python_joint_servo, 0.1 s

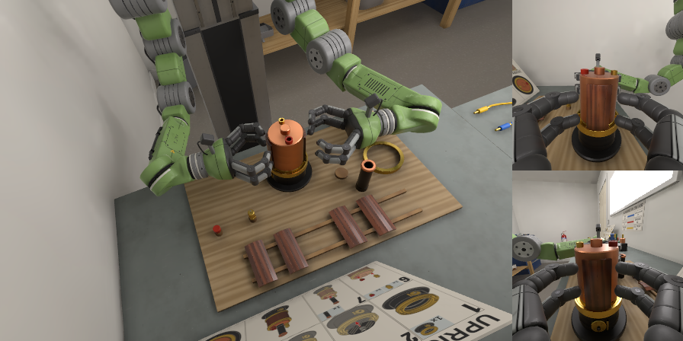R joints 15 -19 53 70 132 -116 54, 484 -44 126, 16 99 3, 99 -16 0, 47, tips 18 -32 130, 18 31 130, -18 31 130, -18 -31 130. L joints 12 0 59 35 151 -145 64, 501 50 126, -16 -99 3, -99 16 1, 49, tips 18 33 131, 18 -32 131, -18 -32 132, -18 33 132. Torso joints 619. Base. Camera 880 -155 620, -58 10 -81, 35 93 -13
right.servo_j([0.254, -0.332, 0.928, 1.225, 2.305, -2.030, 0.935])
right.gripper.move(0.047)
right.move_thumb(0.018, -0.032, 0.130)
right.move_index(0.018, 0.031, 0.130)
right.move_middle(-0.018, 0.031, 0.130)
right.move_ring(-0.018, -0.031, 0.130)
left.servo_j([0.214, 0.001, 1.032, 0.615, 2.641, -2.530, 1.113])
left.gripper.move(0.049)
left.move_thumb(0.018, 0.033, 0.131)
left.move_index(0.018, -0.032, 0.131)
left.move_middle(-0.018, -0.032, 0.132)
left.move_ring(-0.018, 0.033, 0.132)
torso.move(0.619)
base.move(0.000, 0.000, 0.000)

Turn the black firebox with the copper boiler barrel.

right.servo_j([0.281, -0.313, 0.928, 1.209, 2.333, -2.068, 0.959])
right.gripper.move(0.049)
right.move_thumb(0.018, -0.032, 0.131)
right.move_index(0.018, 0.033, 0.131)
right.move_middle(-0.018, 0.032, 0.131)
right.move_ring(-0.018, -0.032, 0.131)
left.servo_j([0.225, -0.027, 1.057, 0.641, 2.610, -2.521, 1.126])
left.gripper.move(0.064)
left.move_thumb(0.018, 0.042, 0.143)
left.move_index(0.018, -0.042, 0.144)
left.move_middle(-0.018, -0.041, 0.144)
left.move_ring(-0.018, 0.041, 0.144)
base.move(0.000, 0.000, -0.001)
